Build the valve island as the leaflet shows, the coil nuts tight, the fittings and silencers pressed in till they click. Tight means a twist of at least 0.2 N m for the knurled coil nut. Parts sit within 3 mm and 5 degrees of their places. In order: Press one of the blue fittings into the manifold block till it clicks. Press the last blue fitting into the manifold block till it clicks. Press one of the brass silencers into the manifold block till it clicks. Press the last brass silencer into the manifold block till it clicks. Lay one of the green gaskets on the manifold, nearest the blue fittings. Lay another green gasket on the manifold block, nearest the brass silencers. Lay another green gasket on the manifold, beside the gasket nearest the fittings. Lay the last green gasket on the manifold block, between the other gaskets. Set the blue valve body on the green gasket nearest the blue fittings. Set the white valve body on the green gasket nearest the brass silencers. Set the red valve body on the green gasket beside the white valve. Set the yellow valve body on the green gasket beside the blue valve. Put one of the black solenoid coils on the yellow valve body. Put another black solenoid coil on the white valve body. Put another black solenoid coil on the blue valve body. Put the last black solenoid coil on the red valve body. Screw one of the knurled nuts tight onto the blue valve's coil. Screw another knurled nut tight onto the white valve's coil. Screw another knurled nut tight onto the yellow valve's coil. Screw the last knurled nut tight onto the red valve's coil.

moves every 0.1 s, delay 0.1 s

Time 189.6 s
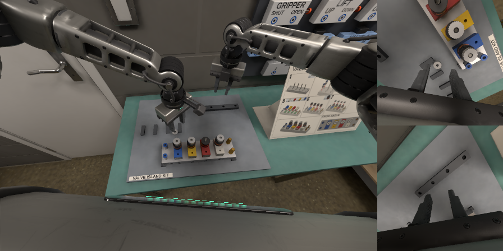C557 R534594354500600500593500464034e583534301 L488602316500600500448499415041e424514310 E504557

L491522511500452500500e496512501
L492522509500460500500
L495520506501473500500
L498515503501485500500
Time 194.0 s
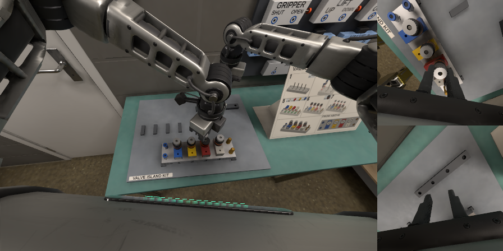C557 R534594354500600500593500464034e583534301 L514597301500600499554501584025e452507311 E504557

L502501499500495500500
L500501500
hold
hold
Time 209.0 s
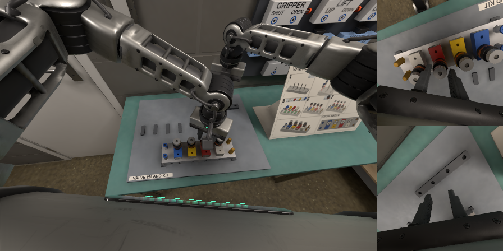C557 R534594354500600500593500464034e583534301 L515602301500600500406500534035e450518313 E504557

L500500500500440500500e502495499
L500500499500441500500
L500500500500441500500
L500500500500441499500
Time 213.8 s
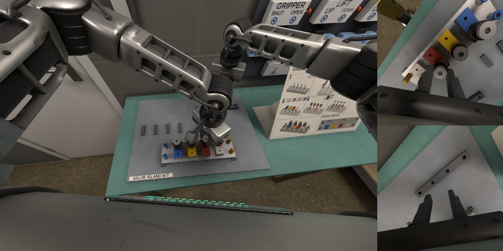C557 R534594354500600500593500464034e583534301 L515602301500600500449500586034e450518313 E504557

L500500500500444500500
L499500500500441500500e502495499
L499500500500441500500
L500500500500440500500
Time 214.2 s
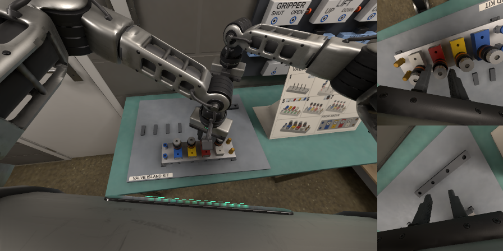C557 R534594354500600500593500464034e583534301 L515602301500600500406500534034e450517313 E504557

L500500500500440500500
L500500500500441500500
L500500500500441500500
L500500500500441500500
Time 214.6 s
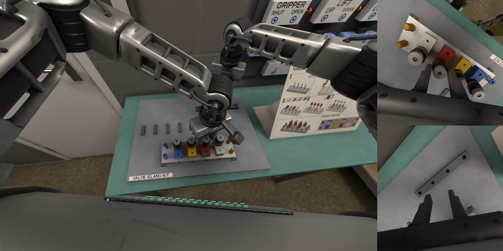C557 R534594354500600500593500464034e583534301 L515602301500600500415500448034e450517313 E504557

L500500500500441500500e503496499
L500500499500440500500
L501500500500440500500
L501500500500441500500
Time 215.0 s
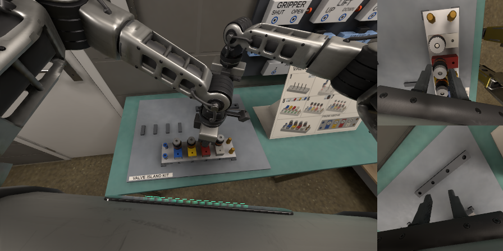C557 R534594354500600500593500464034e583534301 L515602301500600500488500401034e451515313 E504557

L500500500500441500500
L500500500500441500500
L500500500500441500500
L500500500500441500500e502494499
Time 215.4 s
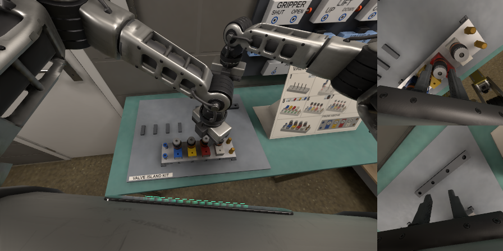C557 R534593354500600500593500464034e583534301 L515602300500600500570500429034e451515313 E504557

L500500500500441500500
L500500500500440500500
L500500500500440500500
L500500500500441500500
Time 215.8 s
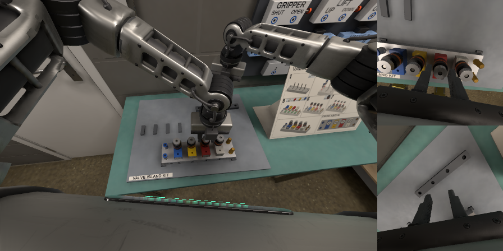C557 R534594354500600500593500464034e583534301 L515602301500600500598500522034e452513312 E504557

L500500500500441500500
L500500500500449500466
L500500500500490500500e503496499
L500500500500535500500
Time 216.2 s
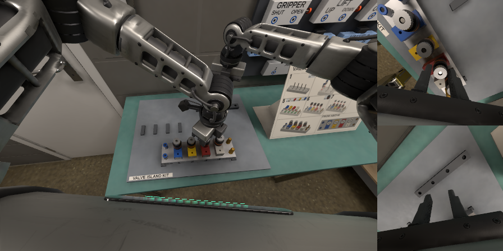C557 R534594354500600500593500464034e583534301 L515602301500600500558500581029e452513312 E504557

L500500500500556500500
L500500500500559500500
L500500500500559500500
L500500500500560500500
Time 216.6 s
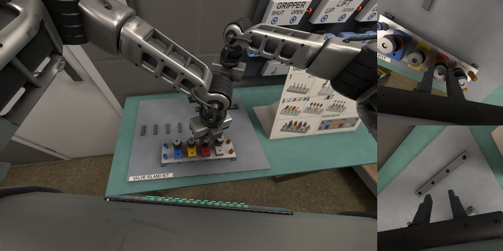C557 R534594354500600500593500464034e583534301 L515602300500600500599500516025e452514312 E504557

L500500500501560500500
L500500500501559500500
L500500500500559500500e500500500
L501500500500560500500
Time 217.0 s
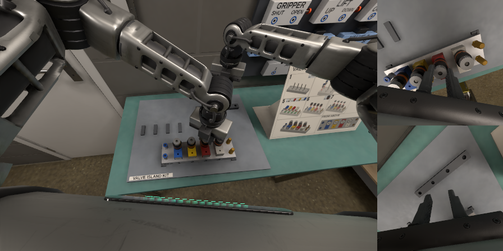C557 R534594354500600500593500464034e583534301 L515602300500600500574500433025e451515313 E504557

L501500500500560500500
L501500500500559500500
L501500500500559500500
L501500499500559500500
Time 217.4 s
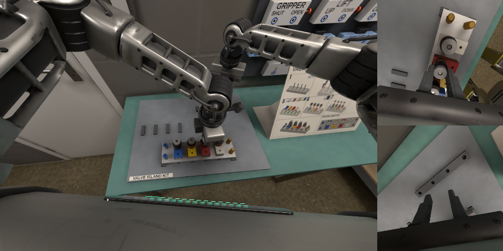C557 R534594354500600500593500464034e583534301 L515603301500600500493500400025e451517313 E504557

L501500499500559500500e500499500
L501500499500560499500
L500500499500560499500
L500500499500559500500
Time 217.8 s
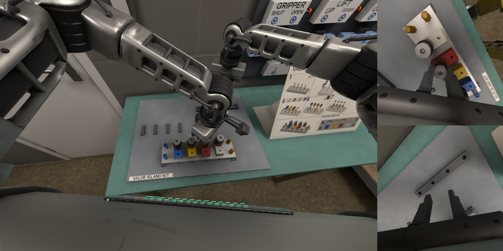C557 R534594354500600500593500464034e583534301 L515603301500600500425500434024e451517313 E504557

L500500499500559500500
L500500499500560500500
L500500499500560500500e500499500
L500500499500559500500
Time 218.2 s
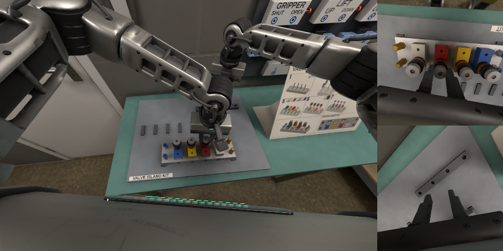C557 R534594354500600500593500464034e583534301 L515603301500600500402500518024e450518313 E504557

L500500499500560500500
L499500499500556500500
L500500500500535500500
L500500500500513500500
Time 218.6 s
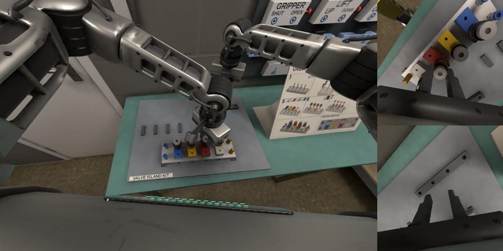C557 R534594354500600500593500464034e583534301 L515603301500600500455500589025e450519313 E504557

hold
hold
L500500500500523500500
L500500500500541500500
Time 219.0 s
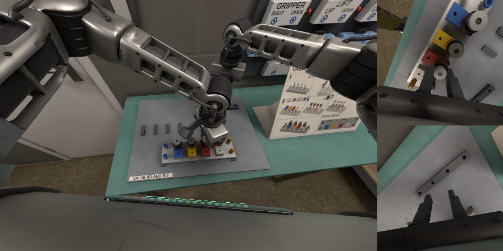C557 R534594354500600500593500464034e583534301 L515603301500600500460500591024e450519313 E504557

L500500500500530500500
L500500500500511500500
hold
L500500500500501500500
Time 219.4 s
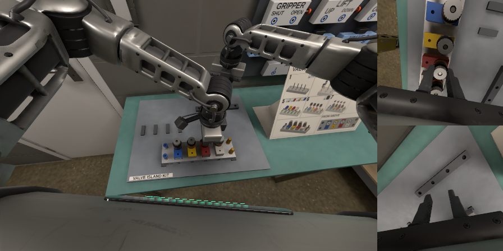C557 R534594354500600500593500464034e583534301 L515603301500600500497500600025e449519313 E504557

hold
L500500500500497500510
L500500500500479500500e504496499
L500500500500458500500
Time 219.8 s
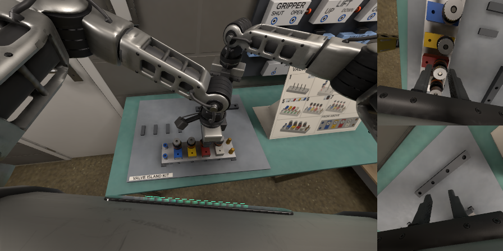C557 R534594354500600500593500464034e583534301 L515603301500600500492500600035e449519313 E504557

L500500500500447500500
L500500500500442500500
L500500500500441500500
L500500500500441500500
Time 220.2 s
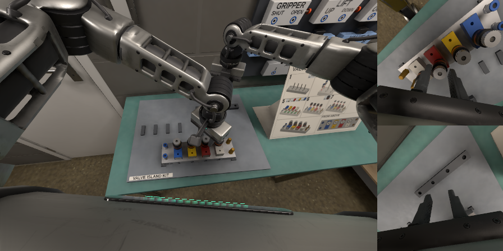C557 R534594354500600500593500464034e583534301 L515603301500600500422500563035e450518313 E504557

L500500500500441500500e500498500
L500500500500440500500
L500500500500440500500
L500500500500449499465e502496499
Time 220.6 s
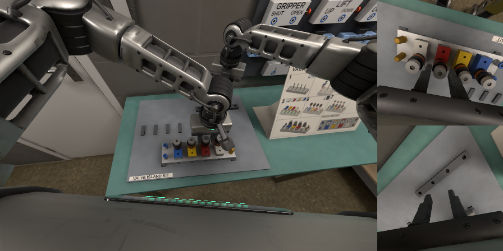C557 R534594354500600500593500464034e583534301 L515603301500600500405500468035e450518313 E504557

L500500500500491499500
L500500499500535500500
L500500499500555500500
L500500500500560500500
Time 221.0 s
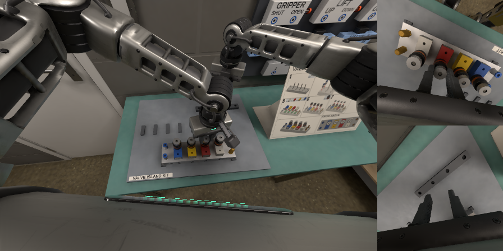C557 R534594354500600500593500464034e583534301 L515602300500600500400500494026e450517313 E504557

L500500500500561500500
L500500500500560500500
L500500500500561500500
L500500500500556500500e500499500
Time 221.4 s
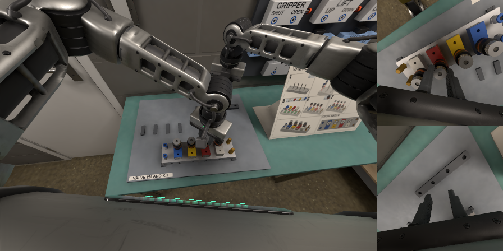C557 R534594354500600500593500464034e583534301 L515602300500600500434500575025e449519313 E504557

L500500500501535500500
L500500500501513500500
L500500500500503500500
hold
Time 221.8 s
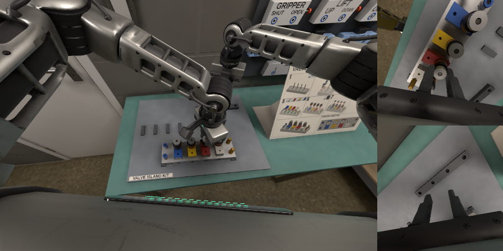C557 R534594354500600500593500464034e583534301 L515603301500600500460500592024e450518313 E504557

hold
L500500500500522500500
L500500500500540500500
L500500500500530500500
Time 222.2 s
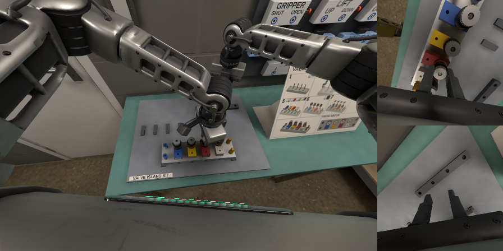C557 R534594354500600500593500464034e583534301 L515603301500600500480500598025e450518313 E504557

hold
hold
L501500500500501500500
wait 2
L500500500500501500510
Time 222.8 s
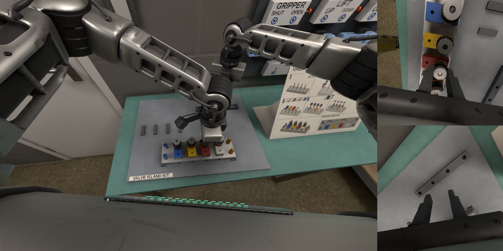C557 R534594354500600500593500464034e583534301 L515603301500600500498500600025e450519313 E504557

hold
hold
L500500500
L500499500
L500493500
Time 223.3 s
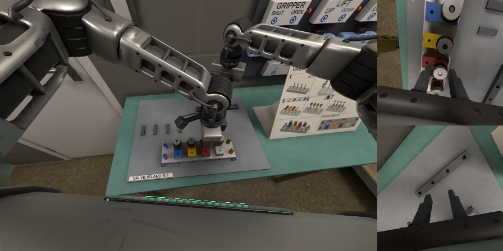C557 R534594354500600500593500464034e583534301 L515602301500600500499500600035e450519313 E504557

L500485500500499500500
L497472500500498500500
L491463501500495500540
L476469504500487500540e473476495
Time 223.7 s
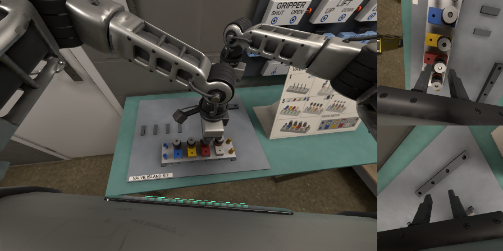C557 R534594354500600500593500464034e583534301 L513591301500600500495500600035e446512312 E504557

L462483506500478500540e461482494
L449494508499471500540
L442500509499467500535
L443502508500467501500
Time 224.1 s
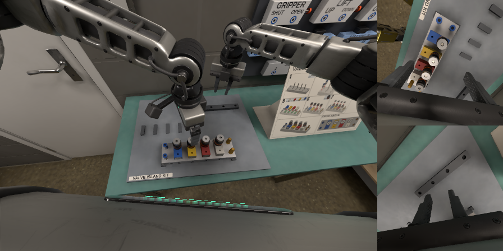C557 R534594354500600500593500464034e583534301 L492587304501600500455500589110e424507308 E504557

L449502507500470501500
L464502505500479500500e466499484
L479503503500488500500
L491502502500494501500
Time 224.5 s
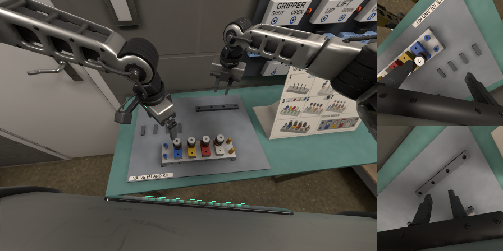C557 R534594354500600500593500464034e583534301 L476588306501600500428500570110e408508302 E504557

L497501501
hold
hold
hold
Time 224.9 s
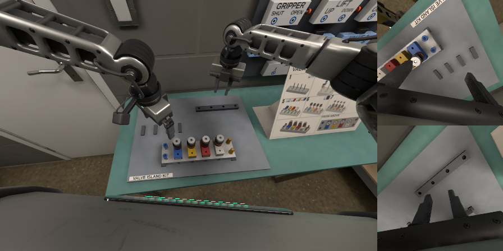C557 R534594354500600500593500464034e583534301 L475588307500600500427500568110e408508301 E504557

hold
hold
hold
hold
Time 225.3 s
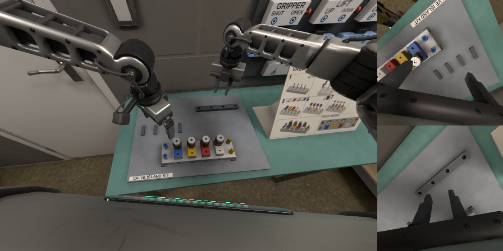C557 R534594354500600500593500464034e583534301 L475588307500600500427500568110e408508301 E504557

hold
hold
hold
hold
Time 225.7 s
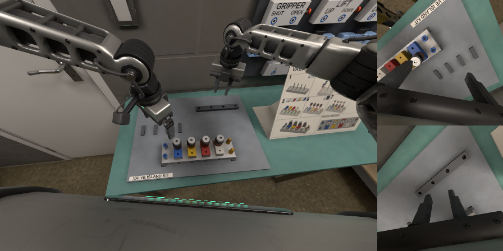C557 R534594354500600500593500464034e583534301 L475588307500600500427500568110e408508301 E504557

done
